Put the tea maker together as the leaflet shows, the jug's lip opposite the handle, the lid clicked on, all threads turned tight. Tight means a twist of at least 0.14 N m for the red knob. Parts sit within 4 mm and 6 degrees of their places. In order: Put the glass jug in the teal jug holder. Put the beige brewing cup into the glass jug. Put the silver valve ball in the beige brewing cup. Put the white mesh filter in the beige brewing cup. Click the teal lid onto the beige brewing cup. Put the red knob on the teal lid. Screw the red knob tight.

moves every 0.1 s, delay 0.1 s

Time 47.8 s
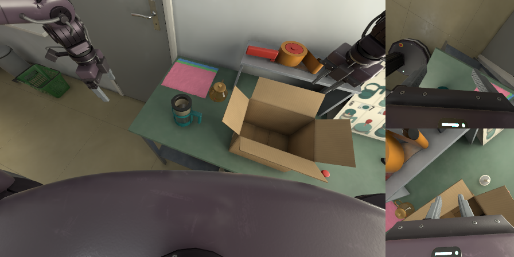C565 R617596330512597520552511415036e626530244 L419609342500600500496500600102e392516275

R551514488501521502500
R547521485500520503500
R543527482498518504500
R538532480497516505500e503517499
R533536478496514507500e503519499
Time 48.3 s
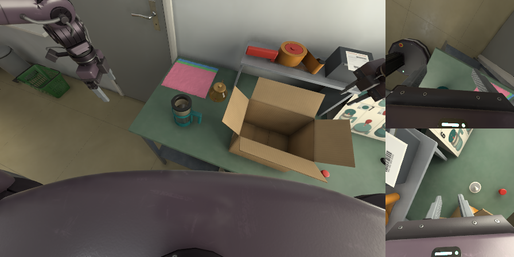C565 R643607322512598515516513402036e629540239 L419609342500600500496500600102e391516275

R526539475496513509500e502516501
R517539472495512510500e502513499
R497536467496511513500
R479534464496509516500
R472533469497506515500
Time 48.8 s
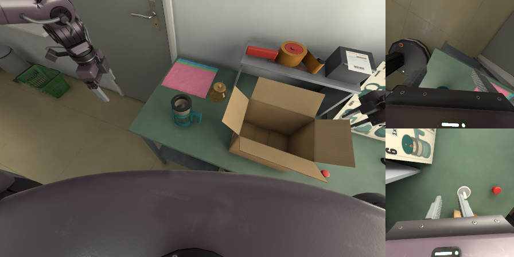C565 R650629307493600506491505401036e630549233 L419609342500600500496500600102e391516275

R473532475498504512500
R480528486499502507500
R489521495
R496511499500500501500
hold
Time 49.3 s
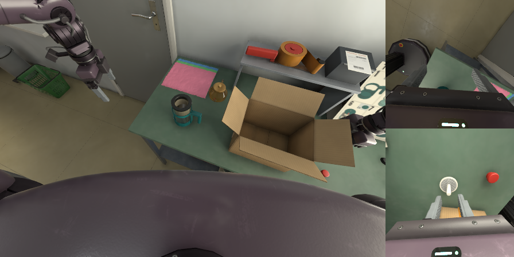C565 R641644299478598503486500401036e631552231 L419609342500600500496500600102e392516275

hold
R499498499
hold
hold
R498499500
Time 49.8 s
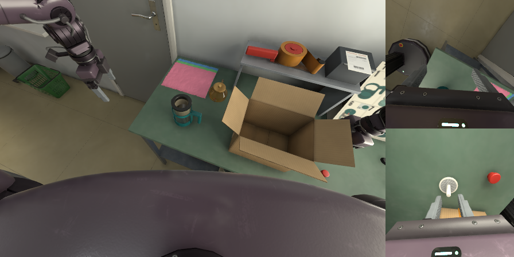C565 R641644299478597503486500401036e631552231 L419609342500600500496500600102e392516275

R497499500
hold
hold
R499504500500499500500
R499510501
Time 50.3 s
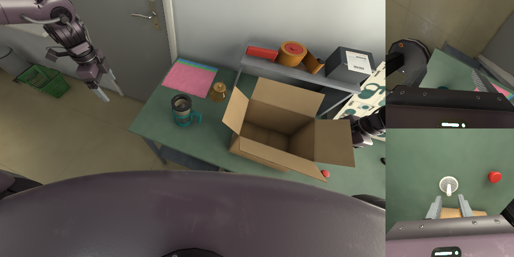C565 R640645299478597503486500401036e631552232 L419609342500600500496500600102e392516275

R498514500
R497514500
R496512499
R496509499500500499464
R497505499
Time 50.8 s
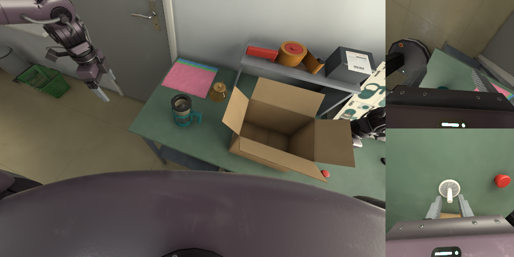C565 R639653300478598503487500401036e631551235 L419609342500600500496500600102e391516275

R499502499
Re500502502
hold
hold
hold
